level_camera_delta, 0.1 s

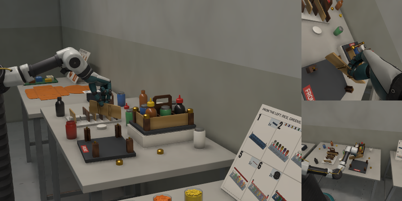R -209 390 1665, 22 97 -14, 65 -4 76, 0, tips 15 40 124, 24 55 125, 6 54 125, -10 40 61, -19 36 59. Base. Camera 1431, -1 23 97, 100 2 0

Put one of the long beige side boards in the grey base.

R538518480500535499500t503522491i498490496m499489494r500500499l501501500 B500500500
